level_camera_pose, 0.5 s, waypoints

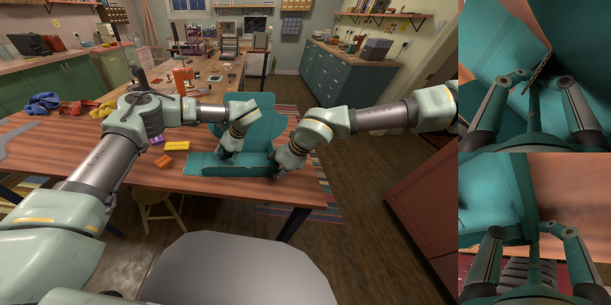R 171 432 362, -16 96 22, 68 27 -68, 9, tips 0 -15 146, 12 8 146, -8 4 148. L -19 453 458, -30 94 15, 31 -5 95, 0, tips 0 6 145, 9 -6 146, -4 -3 144. Base. Camera 469, 0 68 73, 100 0 0
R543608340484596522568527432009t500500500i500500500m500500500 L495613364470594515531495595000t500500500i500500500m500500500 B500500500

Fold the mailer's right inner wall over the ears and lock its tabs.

R543608341484596522568527432008t500501499i497496498m498501498 L495616364469594513531497595030t500477484i469519473m527516475
